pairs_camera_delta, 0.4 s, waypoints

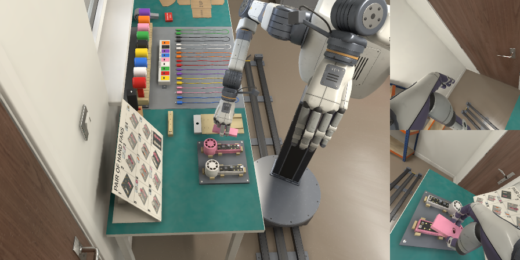R 131 -2 1511, -4 62 79, -27 75 -60, 28, tips 15 24 124, 24 68 125, 6 68 125, -10 43 56, -22 42 51. L 229 -19 731, -2 60 80, 41 -72 55, 96, tips 15 12 123, 21 -106 124, 4 -106 125, -13 -107 122, -28 -104 102. Base. Camera 1342, 2 -60 -80

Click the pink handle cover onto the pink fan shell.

R: position x=+26 y=+51 z=+31 rotation rx=+0.5 ry=-9.8 rz=-13.6 grip=-15 thumb thumb_x=+4 thumb_y=+34 thumb_z=-13 index index_x=-2 index_y=-18 index_z=-6 middle middle_x=-1 middle_y=-16 middle_z=-6 ring ring_x=+0 ring_y=+0 ring_z=+0 little little_x=+0 little_y=+0 little_z=+0 | L: position x=+0 y=+0 z=+0 | base forward=+0 left=+0 turn_left=+0.0
